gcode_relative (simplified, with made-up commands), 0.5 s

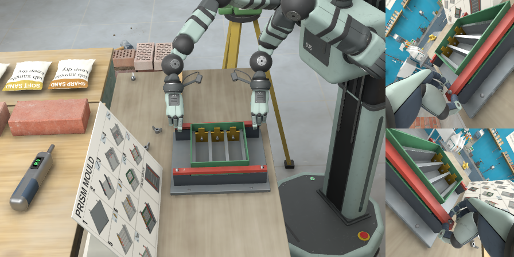R 613 -22 59, 2 0 -100, 37 93 1, 7, tips 15 25 91, 16 52 92, 5 38 53, -8 37 47. L 389 74 58, 0 -1 -100, -46 -89 1, 7, tips 15 -24 91, 16 -51 92, 5 -38 53, -8 -36 46. Base. Camera 1025 1173 1065, -28 -73 -63, -92 39 -5

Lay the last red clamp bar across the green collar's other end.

T1 G91 G1 X1.9 Y-0.8 Z-2.3 A0.0 B0.0 C0.0 S0.0
T2 G91 G1 X2.1 Y-1.5 Z-3.0 A0.0 B0.0 C0.0 S0.0
